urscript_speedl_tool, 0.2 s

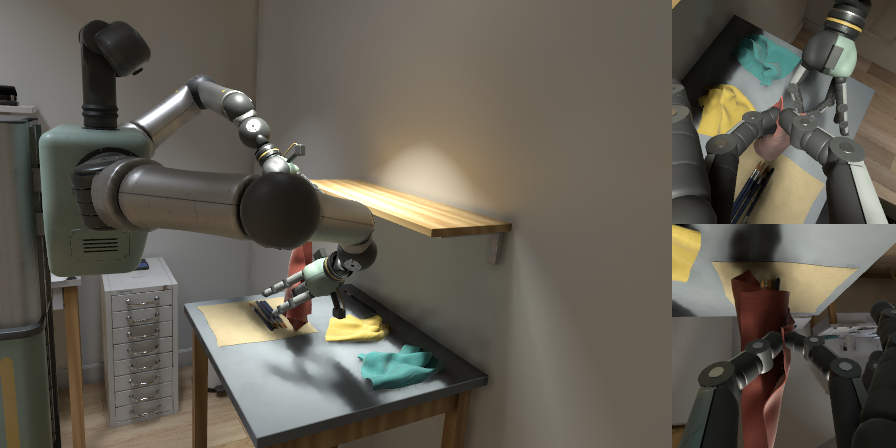R -47 404 1024, -45 66 61, -80 1 -60, 0, tips 0 -9 146, 23 78 145, 0 7 148, -23 86 142. L -64 225 1098, 56 72 -40, -58 0 -82, 0, tips 0 4 144, 23 -87 141, 0 -9 148, -23 -88 141. Base. Camera 560, 2 22 98, 100 -7 0

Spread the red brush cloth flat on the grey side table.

speedl(in_tool([0.023, 0.000, -0.052, 0.09, 0.15, 0.04]), a=5) # right
rq_move(255) # right
set_thumb([0.000, 0.000, 0.000]) # right
set_index([0.000, 0.000, 0.000]) # right
set_middle([0.000, 0.000, 0.000]) # right
set_ring([0.000, 0.000, 0.000]) # right
speedl(in_tool([0.002, 0.001, 0.015, 0.39, -0.12, -0.41]), a=5) # left
rq_move(255) # left
set_thumb([0.000, 0.000, 0.000]) # left
set_index([0.000, 0.000, 0.000]) # left
set_middle([0.000, 0.000, 0.000]) # left
set_ring([0.000, 0.000, 0.000]) # left
set_base([0.000, 0.000, 0.00])
